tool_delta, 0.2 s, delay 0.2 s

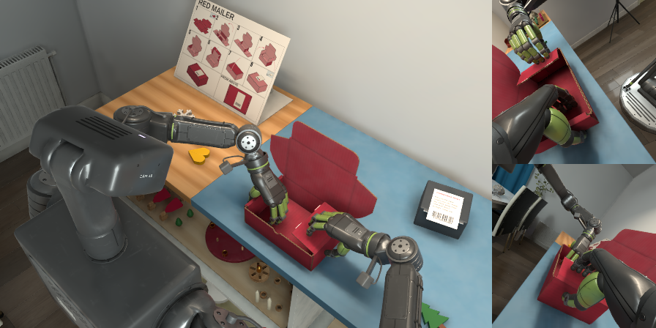R 181 954 665, -39 86 32, -61 -51 61, 50, tips 15 15 124, 21 78 125, 4 81 125, -13 79 121, -28 81 109. L 42 1012 793, -16 99 -4, -73 -9 67, 51, tips 15 -12 124, 21 -76 125, 4 -79 125, -12 -75 121, -27 -76 109. Base. Camera 1893, 0 72 70, 100 0 0

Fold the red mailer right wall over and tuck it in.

R503498511517512506491t500508499i500494499m500497500r500494500l500493500 L501499505499501500497t500495500i500500500m500499501r500500500l500500500 B500500500
